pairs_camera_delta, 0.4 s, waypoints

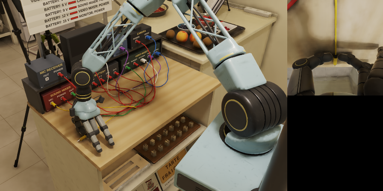R -240 169 1181, -3 90 44, 73 32 -60, 14, tips 0 -19 156, 30 125 157, 0 18 160, -30 123 158. Camera 832, 0 -81 -59

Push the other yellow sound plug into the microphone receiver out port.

position x=+1 y=+2 z=+1 rotation rx=-0.3 ry=+0.1 rz=+0.0 grip=-9 thumb thumb_x=+0 thumb_y=+3 thumb_z=+1 index index_x=+0 index_y=-1 index_z=+1 middle middle_x=+0 middle_y=-6 middle_z=+0 ring ring_x=+0 ring_y=+2 ring_z=-1
